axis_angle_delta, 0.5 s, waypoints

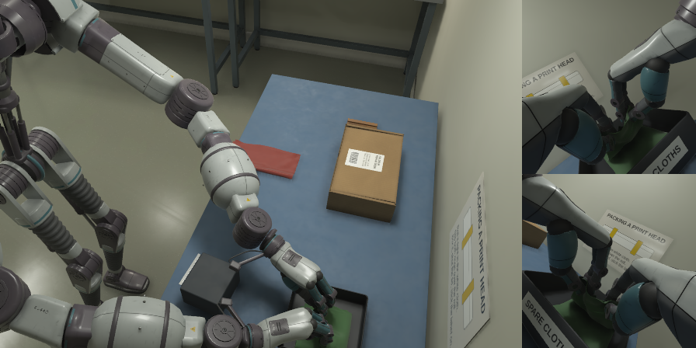R 945 -286 911, 52 26 -81, 72 38 58, 0, tips 25 67 145, 31 82 158, 5 70 156. L 934 -213 915, 54 -20 -82, -77 27 -58, 0, tips 23 -57 149, 31 -74 156, 6 -70 155. Base. Camera 950 -733 1939, -20 65 -74, 96 29 0

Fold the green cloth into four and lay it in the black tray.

right position: -0.4 0.0 -0.2; rotation: -0.16 0.99 -0.04 0.7; thumb: 0.3 1.6 -1.0; index: 0.0 -1.4 -0.3; middle: 0.0 -0.2 -0.1
left position: -0.3 0.1 -0.1; rotation: 0.47 0.88 0.00 0.7; thumb: 0.2 -0.9 -0.4; index: -0.1 0.6 -0.2; middle: 0.0 0.2 -0.1
base: 0.0 0.0 0.0
